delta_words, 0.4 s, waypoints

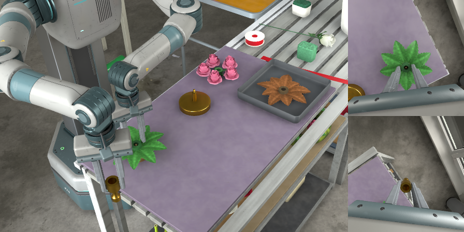R -217 881 737, -1 100 0, -99 -1 -16, 35. L -195 1013 1023, 0 100 0, -89 0 -45, 39. Base. Camera 1086, -5 67 74, 100 7 0

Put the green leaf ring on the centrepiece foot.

R up 1 close 35 L down 8 tipaway 0 B500500500
